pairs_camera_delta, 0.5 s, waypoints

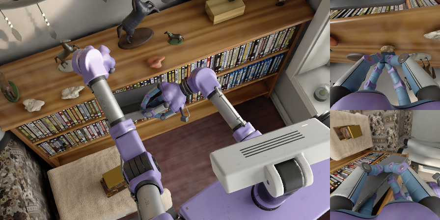R -77 6 1547, -82 46 34, -56 -77 -30, 2, tips 0 -12 177, 9 -2 175, -1 10 178, -10 0 179. L -248 -185 1544, 3 -10 99, -50 86 10, 0, tips 0 10 177, 9 0 178, 0 -10 177, -10 0 177. Camera 2257, -4 -40 -92

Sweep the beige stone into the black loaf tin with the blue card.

R: position x=-4 y=+0 z=+0 rotation rx=+0.2 ry=-0.1 rz=+0.2 grip=-2 thumb thumb_x=-3 thumb_y=+24 thumb_z=-16 index index_x=-37 index_y=+2 index_z=-32 middle middle_x=+5 middle_y=-44 middle_z=-41 ring ring_x=+44 ring_y=+1 ring_z=-39 | L: position x=+8 y=+25 z=-11 rotation rx=+0.1 ry=+2.9 rz=+1.3 thumb thumb_x=+0 thumb_y=-25 thumb_z=-19 index index_x=-41 index_y=-3 index_z=-35 middle middle_x=+3 middle_y=+40 middle_z=-35 ring ring_x=+41 ring_y=+0 ring_z=-37
